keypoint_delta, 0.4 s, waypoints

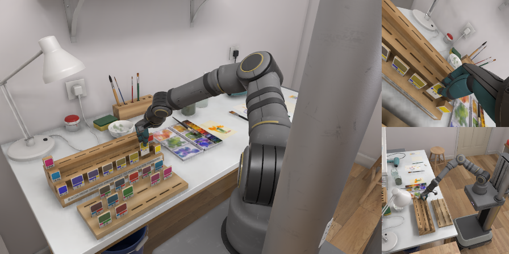R -157 539 834, -1 100 1, -65 -1 76, 0, tips 12 33 104, 17 44 106, 3 46 105. Base. Camera 634, 1 49 87, 100 -2 0

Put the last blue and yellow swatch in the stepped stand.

R508510494496500499491499507t501511496i499492497m500497498 B500500500
